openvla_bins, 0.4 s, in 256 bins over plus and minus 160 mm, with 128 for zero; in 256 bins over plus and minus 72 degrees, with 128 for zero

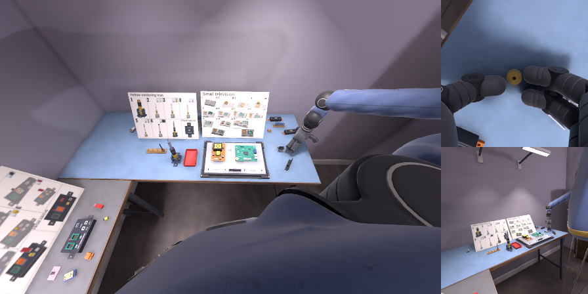R 482 3 966, 0 59 81, -79 49 -36, 18, tips 0 -21 158, 15 19 160, -15 20 160. Base. Head -22 54. Camera 1578, -1 -58 -81

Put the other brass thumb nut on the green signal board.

128 128 128 128 128 128 12 128 132 128 128 123 128 128 123 128 128 128 128 128 128
